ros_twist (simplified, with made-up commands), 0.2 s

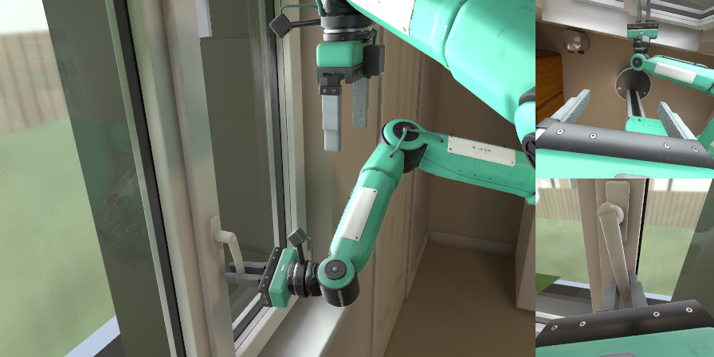R 688 188 1298, 98 16 -7, 17 -96 23, 17. L 448 214 1612, 0 0 -100, 0 -100 0, 110. Camera 265 778 1774, 46 -81 -36, -88 -47 -6

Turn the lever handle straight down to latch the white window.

right_twist: {linear: {x: -0.002, y: 0.032, z: 0.001}, angular: {x: 0.32, y: 0.00, z: 0.01}}
right_gripper: {position: 0.002}
left_twist: {linear: {x: -0.002, y: 0.001, z: 0.004}, angular: {x: 0.00, y: 0.00, z: 0.00}}
left_gripper: {position: 0.110}
